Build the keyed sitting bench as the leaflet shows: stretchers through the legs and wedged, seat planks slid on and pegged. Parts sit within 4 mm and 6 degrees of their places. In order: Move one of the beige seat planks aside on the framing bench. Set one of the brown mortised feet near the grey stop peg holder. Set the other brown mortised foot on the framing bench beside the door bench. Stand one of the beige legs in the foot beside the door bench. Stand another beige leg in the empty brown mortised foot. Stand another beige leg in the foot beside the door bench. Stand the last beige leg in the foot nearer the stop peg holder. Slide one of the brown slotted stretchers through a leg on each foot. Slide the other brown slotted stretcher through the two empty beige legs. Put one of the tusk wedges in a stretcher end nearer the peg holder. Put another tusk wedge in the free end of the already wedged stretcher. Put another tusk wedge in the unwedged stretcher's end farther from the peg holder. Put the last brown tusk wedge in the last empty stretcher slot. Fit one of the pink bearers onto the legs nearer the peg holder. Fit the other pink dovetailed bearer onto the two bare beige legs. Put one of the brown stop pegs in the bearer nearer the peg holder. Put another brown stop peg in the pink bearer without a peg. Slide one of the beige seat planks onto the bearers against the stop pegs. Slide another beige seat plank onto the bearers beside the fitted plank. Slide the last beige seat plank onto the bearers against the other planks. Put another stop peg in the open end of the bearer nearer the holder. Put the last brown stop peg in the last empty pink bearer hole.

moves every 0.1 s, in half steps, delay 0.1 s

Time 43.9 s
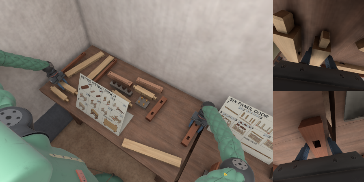C557 R594801359479594473579500438060e585684268 L343800451542587473554500584040e287653396

R500480500 L499480498
R504456502e507474500 L499456498
R515428498503502498500e519454486 L499430498
R524416485505502497500e528444469 L500416496503502501500
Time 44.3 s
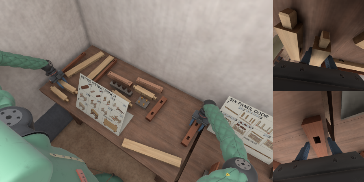C557 R595792359479594474578500438060e588678265 L343792452542587473554500584040e282650391

R540422458511504491500e540442435 L501402497504504500500
R551438435516504488500e545444406 L501390497504504500500
R559448421518506487500e541450389 L501388497506504501500
R561446420518506484500e535452391 L500386500506504501500
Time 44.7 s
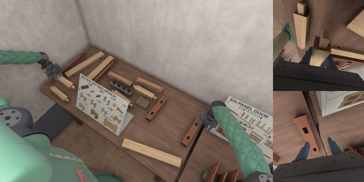C557 R605778348487598484576499435060e597665246 L343770451540588475557497582040e272643379

R558448423517506485500e528456393 L500388500504506500500e468480452
R558448423517506485500e522458392 L500388500506506499500e469482451
R558448423519506486500e516464389 L499390498507504500500e473484453
R560444422519506486500e511464385 L501386497506504501500e476484458
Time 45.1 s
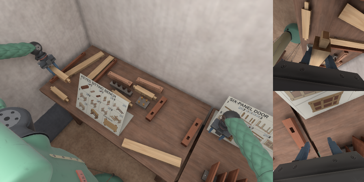C557 R618766332498600497573499432060e602656221 L342746452539590478560494580040e265638367

R555450426518506487500e504472401 L501386497506504501500
R549458434513506487500 L502388499506506501500e484486467
R537468453510504489500 L508390497507506500500
R524480466507502493500e498490459 L519396493507508500500
